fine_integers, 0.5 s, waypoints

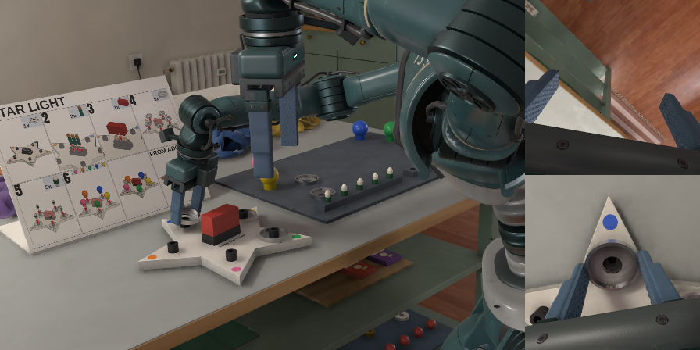R 582 -150 50, 24 -8 -97, -28 -96 1, 54. L 269 318 329, 0 0 -100, 0 100 0, 110. Base. Camera 71 1070 562, 26 -91 -32, -96 -26 -5
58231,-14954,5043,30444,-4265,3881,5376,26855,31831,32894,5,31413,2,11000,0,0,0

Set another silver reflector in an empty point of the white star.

58602,-15035,4763,30446,-4259,3883,4380,26848,31833,32896,4,31413,3,11000,-7,2,2
